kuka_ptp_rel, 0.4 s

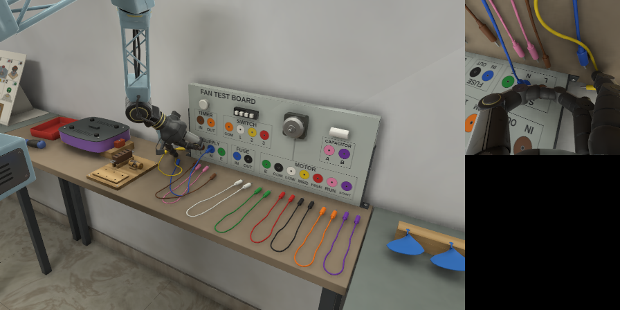R joints 13 62 18 106 50 -45 -142, 830 -92 64, 58 -40 -71, 30 91 -28, 0, tips 0 -14 159, 30 100 174, 0 3 157, -30 94 176. Torso joints 645. Camera -172 -590 601, 84 29 -45, 34 -94 2

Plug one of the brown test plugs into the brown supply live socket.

PTP_REL {A1 4.33, A2 -1.96, A3 2.58, A4 3.52, A5 -6.49, A6 2.93, A7 5.41}
SET_index({index_x 0.0, index_y -2.1, index_z 0.3})
